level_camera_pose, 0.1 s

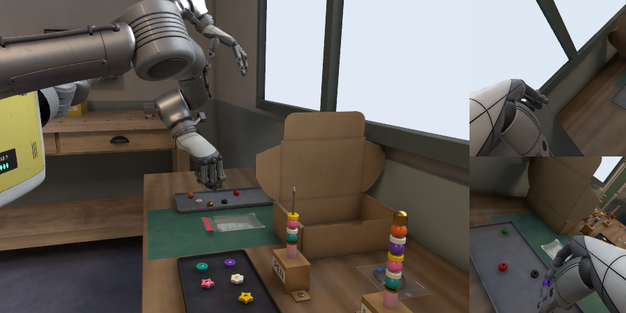R -60 279 832, 9 99 9, 66 0 -75, 3, tips 17 36 122, 19 63 123, 7 47 71, -11 45 63. L -33 -15 1138, 0 100 0, -100 0 -2, 104, tips 9 10 133, 25 -112 135, 6 -113 135, -11 -113 131. Camera 323, 0 23 97, 100 0 0
R485570458509599509566500425003t500500500i500500500m500500500r500500500 L492496534500600500400500498104t500500500i500500500m500500500r500500500

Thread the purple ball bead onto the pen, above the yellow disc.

R485558453509599508568500427000t500507498i501493497m500500498r500501498
